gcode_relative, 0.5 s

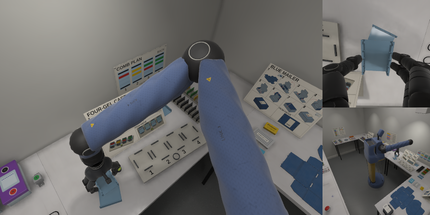R 639 -34 113, 1 0 -100, -18 98 0, 77, tips 0 -49 177, 15 50 178, -15 50 178. Base. Camera 268 -80 1001, 55 -34 -77, -47 -88 5

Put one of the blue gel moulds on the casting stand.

G91 G1 X2.1 Y-126.8 Z4.8 A-0.1 B-0.1 C-0.8 S62.0
